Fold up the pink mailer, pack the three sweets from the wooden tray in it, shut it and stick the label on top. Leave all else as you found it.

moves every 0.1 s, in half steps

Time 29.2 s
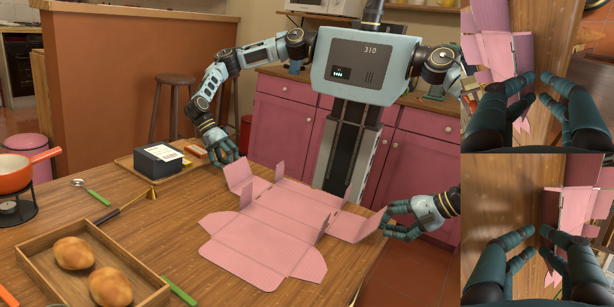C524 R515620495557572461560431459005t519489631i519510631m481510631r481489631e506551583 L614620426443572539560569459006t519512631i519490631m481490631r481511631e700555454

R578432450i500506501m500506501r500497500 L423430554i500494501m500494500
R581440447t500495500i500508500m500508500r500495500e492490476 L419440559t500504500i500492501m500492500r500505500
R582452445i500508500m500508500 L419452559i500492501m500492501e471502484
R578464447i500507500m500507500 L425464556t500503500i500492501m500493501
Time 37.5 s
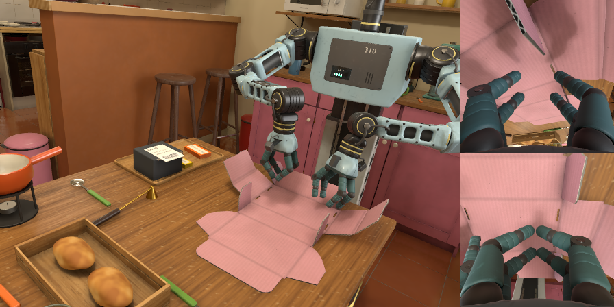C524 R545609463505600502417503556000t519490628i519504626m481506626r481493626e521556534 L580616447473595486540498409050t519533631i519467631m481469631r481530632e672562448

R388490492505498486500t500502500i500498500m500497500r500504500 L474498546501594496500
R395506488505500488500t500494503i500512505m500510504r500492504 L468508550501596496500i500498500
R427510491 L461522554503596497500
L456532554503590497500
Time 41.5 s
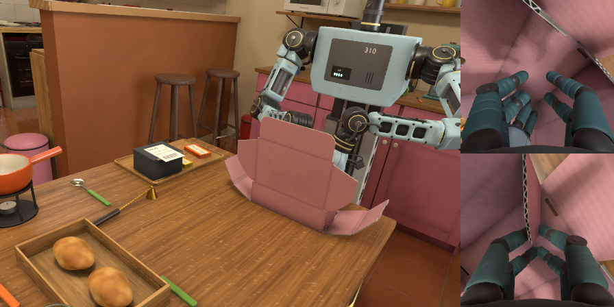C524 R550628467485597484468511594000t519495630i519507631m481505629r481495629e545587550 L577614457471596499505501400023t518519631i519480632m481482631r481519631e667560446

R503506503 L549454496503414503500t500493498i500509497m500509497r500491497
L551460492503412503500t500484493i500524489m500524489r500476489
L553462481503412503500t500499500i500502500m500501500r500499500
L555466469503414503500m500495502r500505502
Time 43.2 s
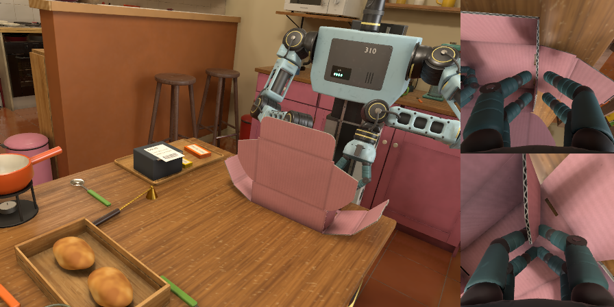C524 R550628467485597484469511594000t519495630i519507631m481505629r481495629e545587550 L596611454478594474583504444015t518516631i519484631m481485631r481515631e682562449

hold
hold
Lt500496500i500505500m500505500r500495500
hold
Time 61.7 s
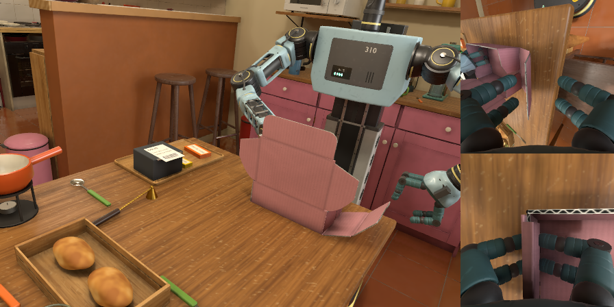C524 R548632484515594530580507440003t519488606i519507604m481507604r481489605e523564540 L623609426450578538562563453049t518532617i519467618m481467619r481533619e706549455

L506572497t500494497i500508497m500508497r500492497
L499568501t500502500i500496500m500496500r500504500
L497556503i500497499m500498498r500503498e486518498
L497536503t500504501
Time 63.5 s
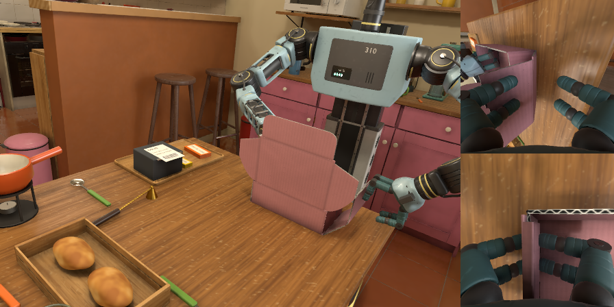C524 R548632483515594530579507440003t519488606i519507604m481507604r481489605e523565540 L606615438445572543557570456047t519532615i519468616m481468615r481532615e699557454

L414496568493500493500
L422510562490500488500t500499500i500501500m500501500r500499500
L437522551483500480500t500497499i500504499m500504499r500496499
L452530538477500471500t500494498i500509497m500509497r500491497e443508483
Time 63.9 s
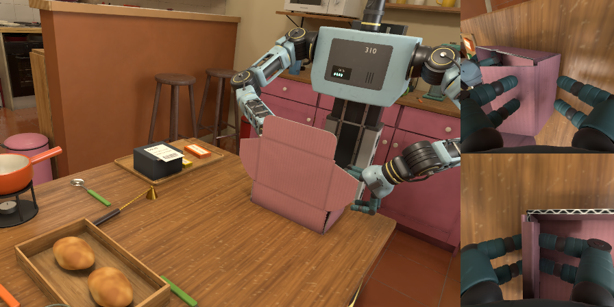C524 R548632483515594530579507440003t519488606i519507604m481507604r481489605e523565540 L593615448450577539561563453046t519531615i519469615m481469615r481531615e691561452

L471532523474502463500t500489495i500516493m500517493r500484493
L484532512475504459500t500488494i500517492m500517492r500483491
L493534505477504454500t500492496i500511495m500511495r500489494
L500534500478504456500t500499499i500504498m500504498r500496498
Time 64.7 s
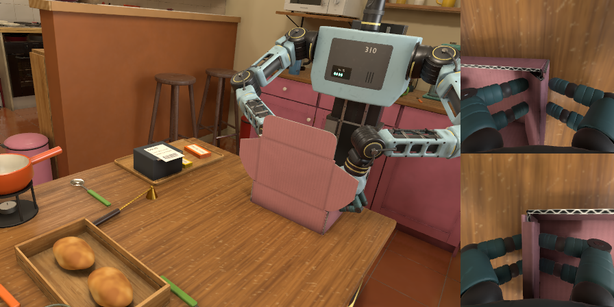C524 R548632483515594530579507440002t519488606i519507604m481507604r481489605e523564540 L591626450495598517578515439023t519521610i519482609m481481609r481519609e669562448

L506526497498502455500
L508526497508500459500t500496500i500503500m500500501r500497500
L511526497514500467500t500498499i500504498m500504498r500496498
L511526497516500474500t500496496i500509494m500510494r500492494
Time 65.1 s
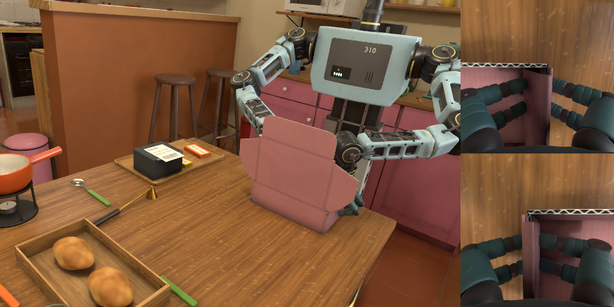C524 R548632483515594530580507440002t519488606i519507604m481507604r481489605e523564539 L592629450516597518579498439020t519518609i519481609m481479609r481518609e656562449

L510522498t500494495i500511492m500513492r500490493
L507518498505500491500t500496496i500508494m500510495r500492495
L506512497t500498498i500504497m500505498r500496498
Lt500498498i500504498m500505499r500495499
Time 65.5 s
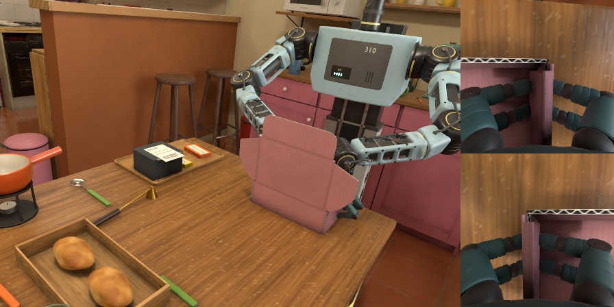C524 R548632483515594530580507440002t519488606i519507604m481507604r481489605e523564539 L593632450525594523579494438011t519515606i519488605m481486604r481513604e652563450

Lt500493495i500510493m500511494r500489494
Lt500491492i500514489m500514490r500486490
hold
Lt500493493i500511491m500512492r500487491
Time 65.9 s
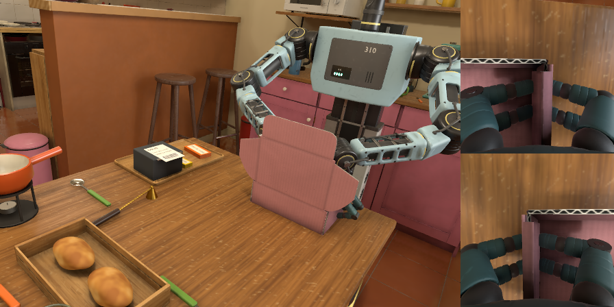C524 R548632483515594530580507440002t519488606i519507604m481507604r481489605e523564539 L593632450525594522578493438005t519512606i519491604m481489604r481511604e652563450

hold
hold
hold
hold
R500516503 L501512499r500488492
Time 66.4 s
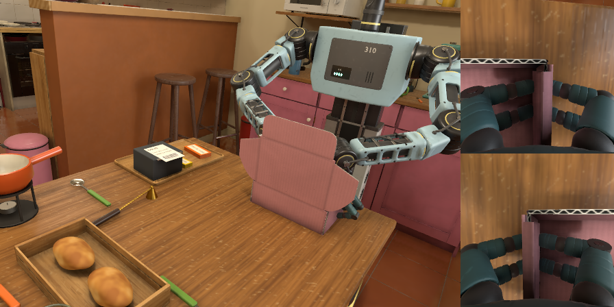C524 R548632483515594530580507440002t519488606i519507604m481507604r481489605e523564539 L593632450526594521578493438005t519512606i519491605m481490604r481511604e652563450

R500518503 L501518499
R500520503 L501520499
R500522503 L501522499i500510490m500510491r500488491
hold
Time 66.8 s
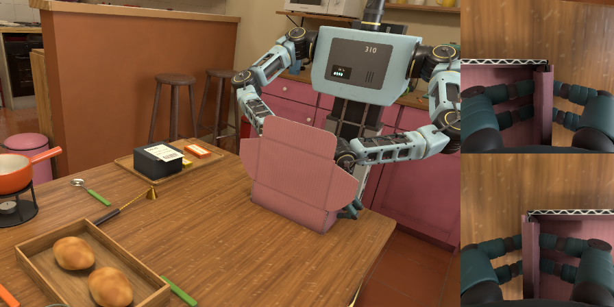C524 R548632483515594530580507440002t519488606i519507604m481507604r481489605e523564539 L593632450525595521578492438004t519512606i519492604m481491604r481511604e652563450

Rt500507495i500490493m500491493r500512492 Lt500495495i500508493m500508493r500491493
Rt500503499i500497498m500497498r500504498 L501522499t500498498i500502498m500502498r500497498
R500524503t500499500i500501500m500501500r500499500 Lt500501500i500499500m500499500r500501500
Rt500497500i500503500m500503500r500497500 Lt500503500i500496501m500496501r500503501
Rt500495500i500505500m500505500r500496500 Lt500505500i500495501m500495501r500504501
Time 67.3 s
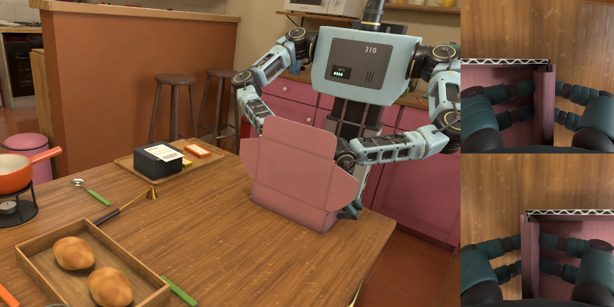C524 R549632483514595529580507440006t519486606i519508604m481508604r481486605e523565539 L593633450525595520578493438007t519514606i519490604m481490604r481514604e652563450

Rt500492501i500513503m500512503r500492502 Lt500507501i500489503m500490503r500507503
Rt500491502i500515505m500514505r500491504 Lt500508502i500487504m500489504r500509505
Rt500495502i500511504m500515505r500490504 Lt500504502i500492504m500489505r500508505
R497514506t500499502i500505503m500512505r500497503 Li500496502m500491504r500503503
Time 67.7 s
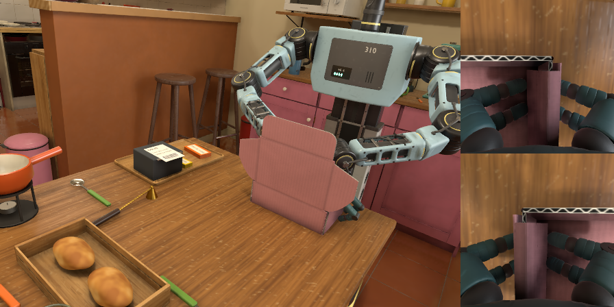C524 R549633483513595529580507441028t519477608i519521608m481521607r481478608e523565539 L592633450524595520578493438027t519522608i519479608m481479608r481522608e652563450

Ri500500501r500501501 Lt500499501m500493503r500500501
Lm500494503
Rm500506504
R497512506m500505504 L506514500m500496504
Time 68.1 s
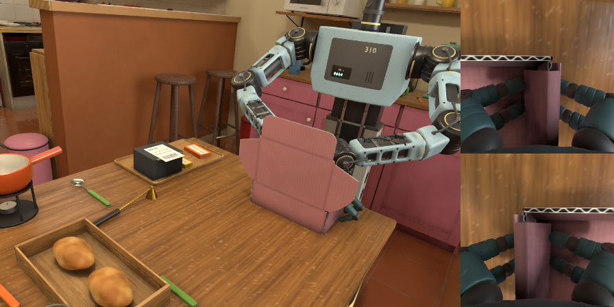C524 R549633483514595529580507440027t519478609i519521609m481524608r481478609e523565539 L592633450524595520578493438027t519521609i519478609m481477608r481522609e652563450

R499502510503504494500m500505505 L508502500
R499486513501504496500m500504505 L508486500506498500500m500497504
R496460507490504502500 L504460496498498509500
R490434499475502510500t500501500m500501501e459474536 L497432489485498522500m500499501
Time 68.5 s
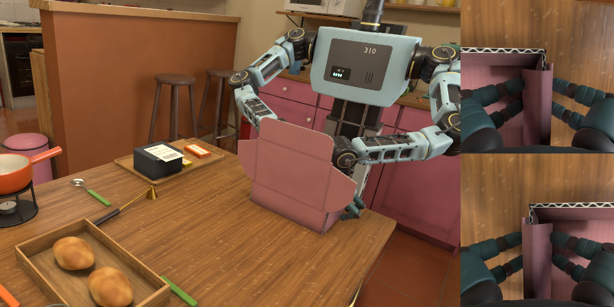C524 R548631484514595528579507439028t519478609i519522609m481527612r481478609e521564541 L593631449524595520578493438027t519521609i519478609m481474611r481522609e654562450

R485408489464500516500t500503498i500496498m500495496r500503498e451460539 L489406482476500532500t500498499i500503499m500505497r500497499
R479402484460500517500t500505497i500492496m500490494r500507497e455460537 L488400475473500535500t500495498i500507497m500509495r500493497e558458472
R470428489465500517500t500506496i500489494m500487492r500510494 L497428468476502529500t500493496i500511494m500512492r500490494
R463466499474500514500t500498501i500501500m500497499r500498501 L507464466480500522500t500502501i500500501m500502500r500501501
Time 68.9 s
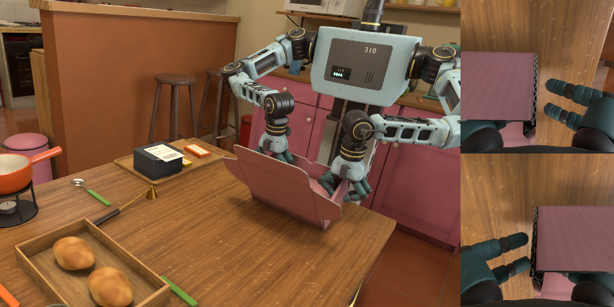C524 R545616481504600507579501438020t519482607i519518608m481520607r481484606e514558548 L591616445506600505579499439020t519517607i519481608m481480608r481517607e664557445

R471500506485500511500i500503502m500501502 L511500473488500513500t500504502
R480520507i500504502m500504503 L511518483m500497503
R490520508m500500501 L507520493
hold
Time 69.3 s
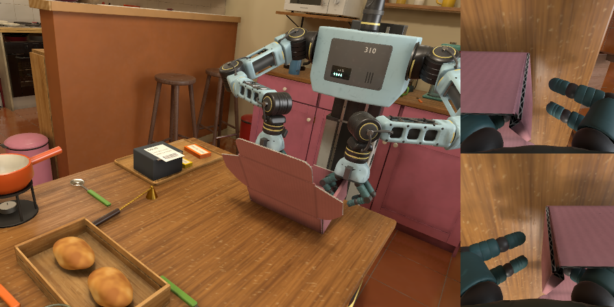C524 R541617481499600501579501438030t519479609i519525611m481525610r481479609e512558551 L591617442500600500579500439029t519521609i519475611m481475611r481520609e667556445

Ri500496498m500496499 Li500504498m500504498
Ri500495498m500495499 L506504500i500505497m500505498
Ri500494497m500494498 Lm500506498
Ri500493497 Li500506497m500507497
R500508508503500497500i500492497m500493498 L507506501503500497500i500507496m500508497
R506516514510500495500i500492496m500493497 L512516505505502491500m500508496
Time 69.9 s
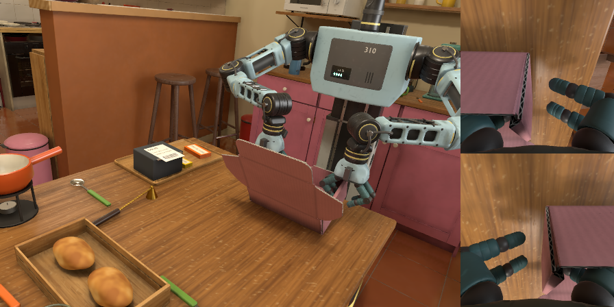C524 R541618481499600501579501438030t519479609i519525611m481524611r481479609e512558551 L591618442500600500579500439029t519521609i519475611m481475611r481520609e667556445

R511526521518502495500t500501499i500498498m500498498r500502499 L516526512509502484500t500498499i500502499m500503499r500497499
R515534525522502493500t500506497i500492496m500493496r500508496 L519532518510500480500t500494497i500508496m500508497r500492496
R515538525525502493500t500509495i500486492m500487493r500514492 L521536519513498477500t500491495i500513493m500512494r500487492
R515542522527502492500t500512492i500479485m500480487r500518487 L518540519513498477500t500489492i500519487m500519488r500484488
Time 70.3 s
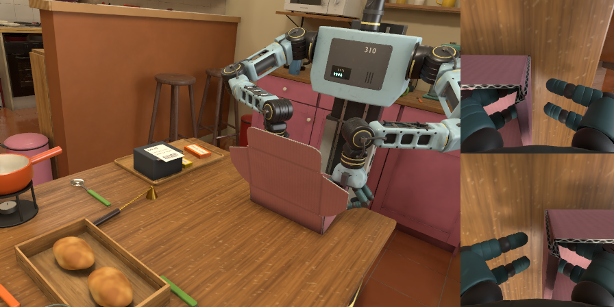C524 R544622484502599511578505438024t519483607i519523610m481522608r481485606e515560548 L593622445510599505578495438022t519516607i519477610m481478609r481514606e664558446

R512544522527502492500t500507494i500483488m500484491r500511492 L516544518512498475500t500494496i500514491m500514492r500490494
R510546522528502493500t500504496i500487491m500489495r500504498 L516546515512498475500t500497497i500511493m500510495r500497499
R504544522525504493500t500496503i500499502m500500506r500490509 L519544509513496477500t500504503i500502501m500501505r500510508
R501538517522504493500m500501507r500487510 L517538505513496480500i500501502m500501507r500512510
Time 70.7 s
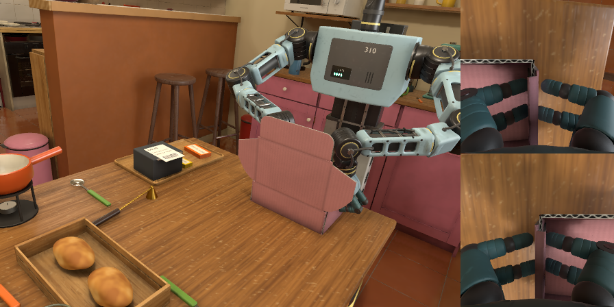C524 R547628486505597524578511439011t519488606i519516607m481515603r481494601e519563543 L594628448522597510577489438012t519512606i519483608m481483604r481506601e657561448

R498530514517504494500t500496503m500501508r500487510 L514530502509496484500t500504503m500501507
R498522511i500500503m500499506r500494504 Li500502502m500503505r500505504
Ri500498502m500497503r500499500 Li500503501m500505502r500501501
R498508509503500500500m500496501r500502499 Li500504500
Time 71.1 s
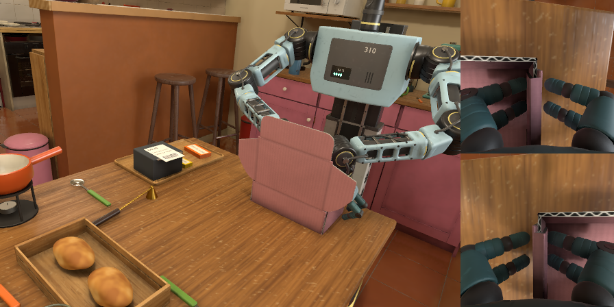C524 R547631487509594532578514438018t519484609i519518610m481520612r481482610e521564541 L595631449529594515578486438017t519516609i519482610m481480612r481516610e654562449

Ri500497500m500495499 Lm500506499r500500499
Ri500496499m500494498 Lm500507498
L510508498i500504499m500507497
R498512509m500493497 L510512498
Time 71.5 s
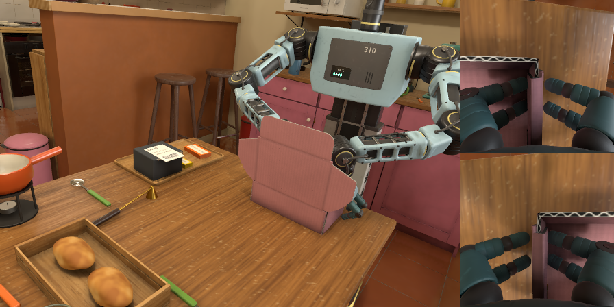C524 R548631487508594532578514439018t519484609i519518611m481519612r481484609e521564541 L595631449529594515578486438017t519516609i519483610m481481612r481516609e654562449

R499516507i500496498m500493496 L510518498i500504499m500508496
R499520507i500495499m500492496 L510520498i500504499m500508496
R497522506i500496498 L510520498m500508496
Ri500496499m500493497 L508520497
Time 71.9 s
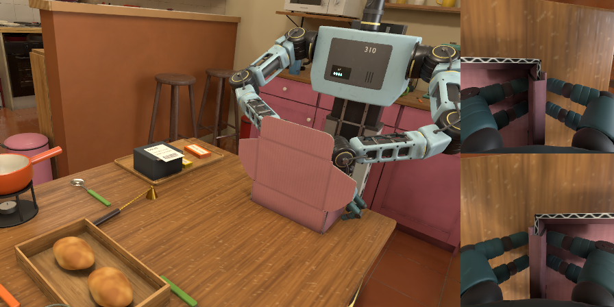C524 R548632487508595531578513439016t519484609i519516609m481517610r481484609e522564541 L595632449528595515578487438015t519516609i519484609m481483610r481516609e653562450

R496520507m500493497
Rm500493496
Lm500507496
L511518497
Rm500493496
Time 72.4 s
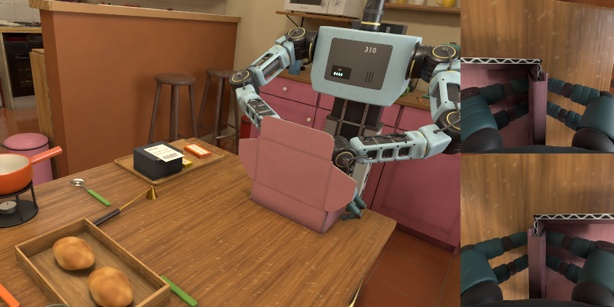C524 R548632487508595530578513438016t519484609i519516609m481517610r481484609e522564541 L595632449528595515578487438015t519516609i519484609m481483609r481516609e653562450

hold
hold
R498520509 L508520500m500508496
R500522508 L507522501
R502524507 L509524502
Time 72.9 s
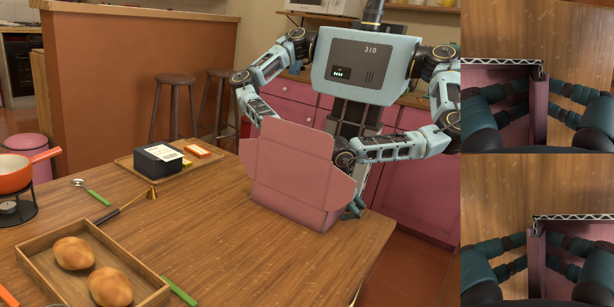C524 R548632487508595530578513438015t519484609i519515609m481516609r481484609e522564541 L595633449527595514578487439015t519516609i519485609m481484609r481516609e653562450

R502526507m500493496 L509526502i500502499
R500526508i500498500 L509526502m500507497
Li500501499
Ri500499500m500494496 Lm500506497
Li500500501
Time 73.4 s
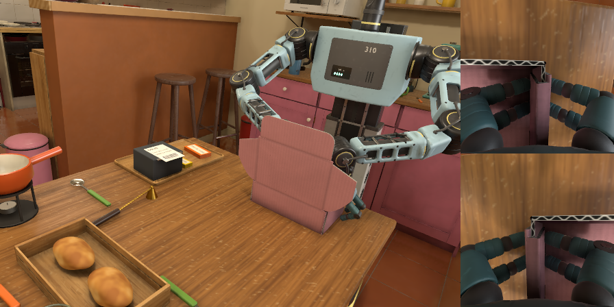C524 R548633486508595529577512438015t519484609i519515609m481515609r481484609e522565541 L595633449526595514578487439014t519516609i519485609m481485609r481516609e653562450

hold
Ri500499500 Li500499500
Ri500501500 Li500499500m500505497
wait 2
R506524505502500491500t500494501i500506500m500501497r500494500 L505524507510500501500t500506500i500494500m500498498r500505500
R511522502498500485500i500507500m500502497 L499522510516502506500m500497498
R511522502498500485500t500495500m500503497 Lm500496498
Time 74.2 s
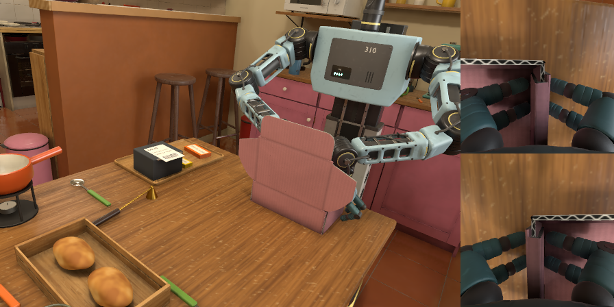C524 R548633486510596528578510438020t519481609i519518609m481516608r481482609e521565542 L594633450525596516578490439020t519518609i519482609m481484608r481518609e655563450

Ri500503500m500503499 L502520510510500501500m500496500
R506516505m500504502 L505516507m500496501
R505510507i500499500 L503510506507500495500m500497502
R503500506 L504500504
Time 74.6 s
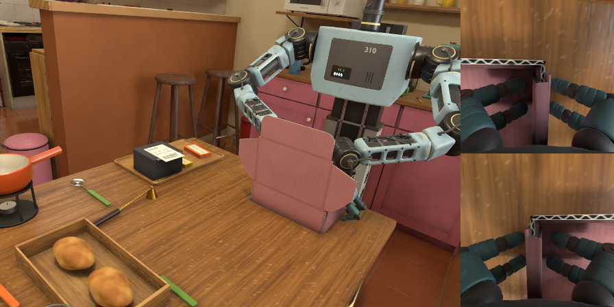C524 R549633486514596525578505437028t519478609i519522609m481520608r481478609e520565544 L594633450521596519579495438027t519522609i519479609m481480608r481521609e656563450

R503494506m500502502 L503494503
R503492506m500501501 L503492503
hold
hold
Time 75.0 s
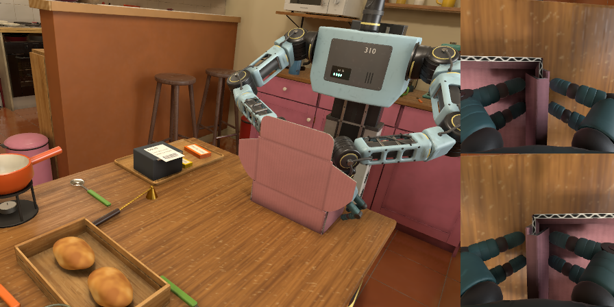C524 R549631486515595527578505438027t519478609i519521609m481522609r481478609e520565544 L594632450522595521578495438027t519522609i519478609m481478609r481521609e656563449

L502500504
hold
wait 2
R501502501
Rm500499499 L503502503m500502499
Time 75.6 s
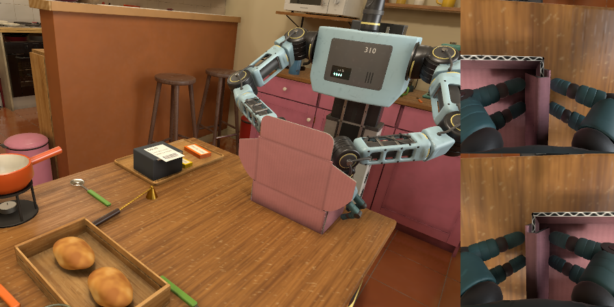C524 R550631486515595528578506438027t519478609i519521609m481522609r481478609e520565543 L594632451523595521578495438027t519522609i519478609m481478609r481521609e655563450

hold
R500502500
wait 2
R500502503m500499500
hold
R496502502499500507500t500501499i500498499m500498499r500503498 L503502497493500499500t500499500i500502499m500502499r500498499
R489504498495500517500t500505497i500492496m500492496r500509495 L501502490482502499500t500495498i500508496m500508496r500492496
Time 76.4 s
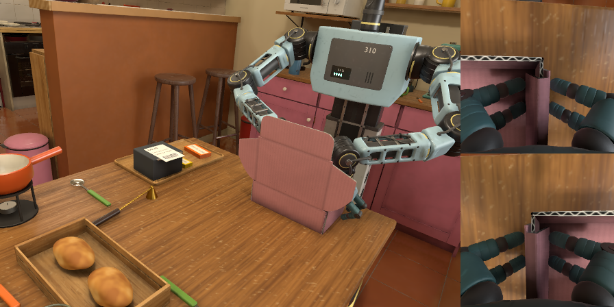C524 R549632486513595527578507438026t519479608i519521609m481522609r481479609e520565543 L594632450523595519578493438026t519521609i519479609m481478609r481521609e655563450

R483508495493498529500t500509495i500486492m500486492r500514492 L499506483469502501500t500491495i500514492m500514492r500486492
R480510492490496534500t500513492i500482486m500481486r500518487 L498508479463504505500t500487491i500519486m500520485r500482486
R483508495490496532500t500511492i500484487m500483487r500515488 L498508482468504506500r500485488
Rt500509494i500487492m500486492r500510495 L502504486t500491494i500512493m500514492r500490496
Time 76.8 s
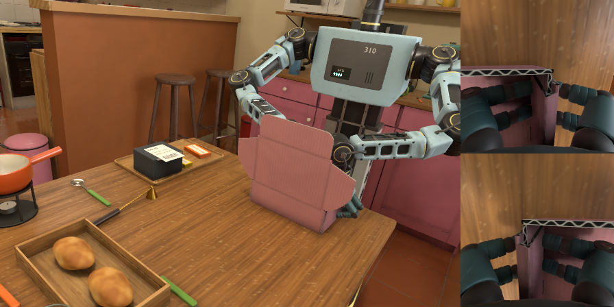C524 R547633484496597522577517439005t519489605i519511602m481511603r481491602e521564542 L593633447522598501577483438005t519511605i519489602m481488604r481508601e655562449

Rt500496504i500506508m500505507r500491509 Lt500504503i500493508m500495506r500509509
Rt500493504i500508509m500507507r500489509 Lt500506504i500492509m500494507r500511510
Rt500492505i500509510m500507507r500488509 L508502494497500500500t500508505i500491510m500494506r500513509
Rt500496502r500495504 Lt500504502m500496504r500506503
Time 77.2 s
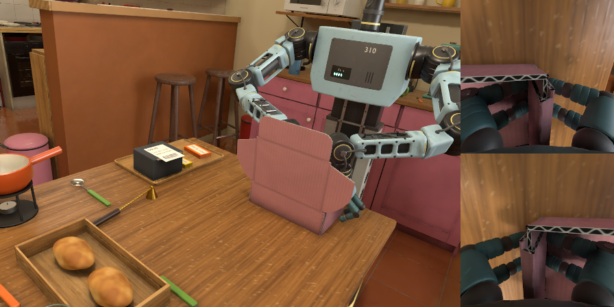C524 R546633484493597521577519439019t519483609i519518611m481518610r481482611e521564542 L593633446522598498577482439019t519517609i519482611m481482610r481518611e656562449

Rt500500501i500503504r500500499 L504504498500500500500t500501500r500500499
R500504503t500501500r500503498 Lm500500501r500497498
R500512503t500501499i500498498m500500501 L503510500i500502498m500501500
R500522503i500496496 L504518501t500499500i500503497m500502500
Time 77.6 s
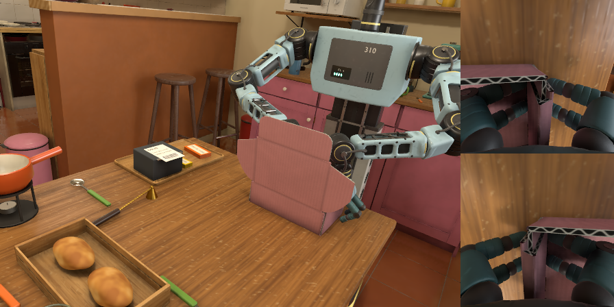C524 R546633484493598521577519439020t519484610i519520613m481518610r481483610e521564542 L593633446521598498577482439020t519517609i519480613m481481611r481517610e656562449

R499524504m500499501 L504522501m500503500
R497526506 L506524500i500503497
hold
Lm500501502
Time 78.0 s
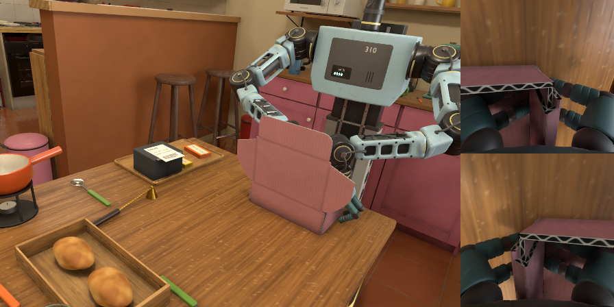C524 R546635484492598519577518439017t519484609i519517609m481515607r481484609e521565542 L593634447520598497577482438016t519516609i519483609m481484608r481516610e656563449

Rm500502505 Li500501500m500501503
hold
R493520507m500503507 L508518497m500500504
hold
Rm500504508 Lm500499505
Rm500505508
hold
Rm500506509 Lm500498506
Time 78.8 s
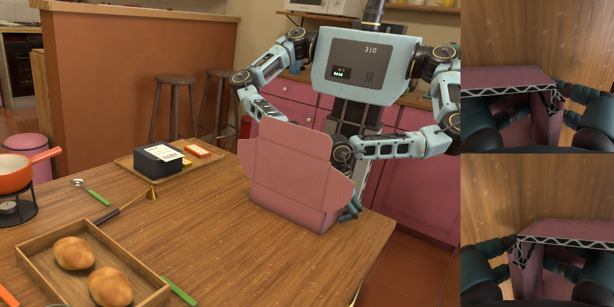C524 R546635484492598519577518439016t519484609i519516609m481514606r481484609e522565542 L593635447520598496577482438016t519516609i519484609m481485607r481516610e656563450

R495514509510504492500m500507509 L510512498510496492500
R498504511518506484500m500507510 L510504501519494485500
R501496514526508475500m500508510 L511496502529492480500m500497506
R502492513528508469500 L511492502536492479500m500497506
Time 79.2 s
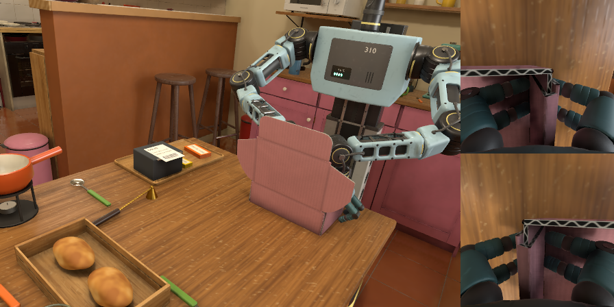C524 R546633484500596527577517439016t519484609i519516609m481515609r481484609e522565541 L593633447526596506577483438016t519516609i519484609m481485609r481516610e653563450

R501498511527506470500 L511496502534494480500
R499508510522504476500m500507507 L510506501529494483500
R498518509518504484500 L508516500521496486500
R497526506516504488500m500506505 L506524497515496489500m500499502
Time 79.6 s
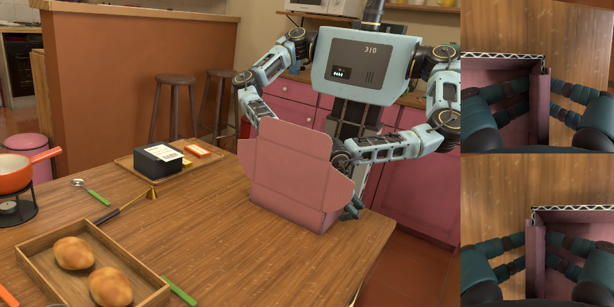C524 R547632485510593536578515439016t519484609i519516609m481517612r481484609e524564538 L594632448533593518577485438016t519516609i519484609m481483612r481516610e648562451

R493532505515502489500m500506504 L505530494514498488500m500499501
R493536505515502489500m500506504 L507534493514498488500
R492536503m500506504 L505534491m500499501
R490536505 L507534490m500498501
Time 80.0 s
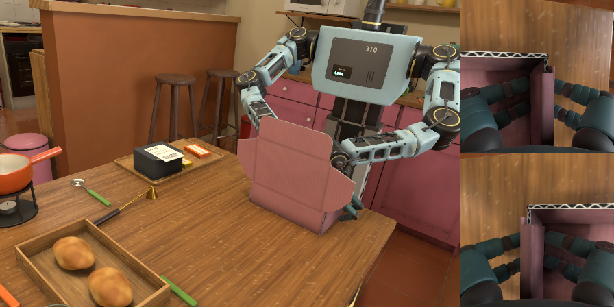C524 R548632485510592538579516440016t519484609i519516609m481514609r481484609e526564535 L593632448535592518576484437016t519516609i519484609m481485610r481516610e645562452

R490534505512504490500
Rm500509506 Lm500496502
R494506492501500499500 L494506492503500500500m500495503
hold
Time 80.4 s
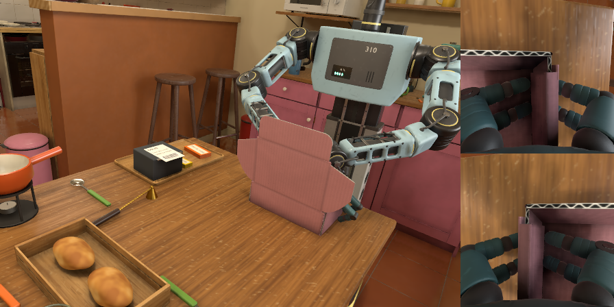C524 R547633484508592538579517441016t519484609i519516609m481515609r481484609e527564535 L593633448535592515575482436016t519516609i519484609m481486608r481516610e645562453

Rm500510506 Lm500495504
L501504499507496498500m500494504
L504504501
Lm500494505
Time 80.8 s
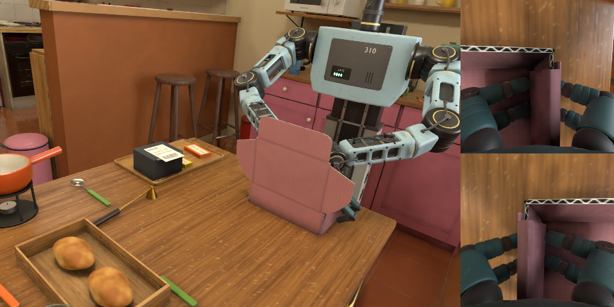C524 R547632483509592538579517441016t519484609i519516609m481516609r481484609e526564535 L592633447535592516575483436016t519516609i519484609m481485608r481516610e645562452

R500508506m500509506 L504506501507500498500m500494505
R500512506504500490500 L506510500510502498500
R500512508506500484500 L508510500518500498500m500494505
R503510514512502475500 L511506502527498495500
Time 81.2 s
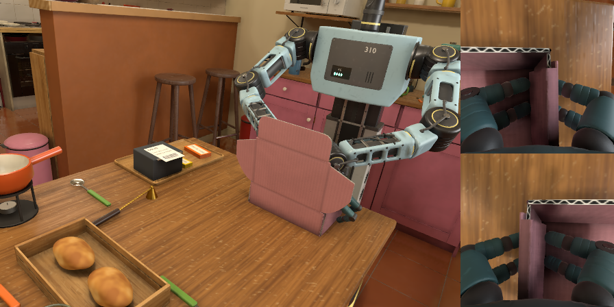C524 R547632483511592538580515442016t519484609i519516609m481516609r481484609e526564535 L592633447535592519574485435016t519516609i519484609m481485608r481516610e645562452

R501506517513504474500 L514504502529494494500m500493505
R495506517 L518502498m500494505
R492508517 L518504492
R491510516502506491500m500504503
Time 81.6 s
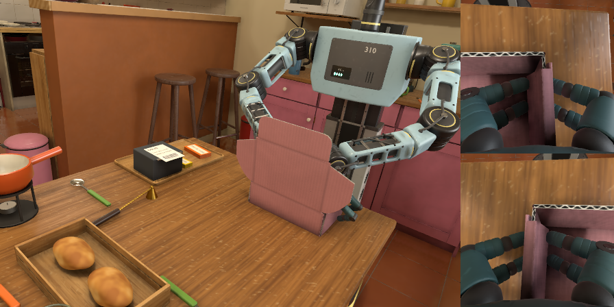C524 R548631484517589543581512443018t519484609i519518610m481520611r481484609e527564534 L593631449538589526573489433016t519516609i519483610m481481611r481516610e643562453

Ri500498499m500503503 Lm500498502
Rm500502502 Li500501499
Rm500500501 Lm500500502
R492512512i500496499m500499501 Lm500500501
Ri500496498m500498500 Lm500501501
R492512512501508490500m500497499 Li500502498m500502500
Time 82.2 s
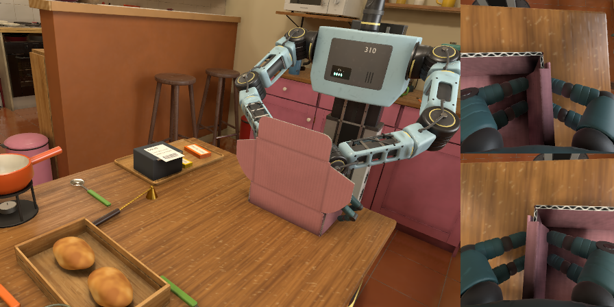C524 R548631485517589543581512443018t519484609i519517610m481520612r481484609e527564534 L593631448539589526573488432017t519516609i519483610m481481611r481516610e643562453

Ri500496498m500497499
Rm500496499 L515508492509490502500m500503499
R492504512497510489500i500496498m500496498 L512502492510490507500i500502499m500503499
R493498510494510486500 L512496492512490511500m500504499
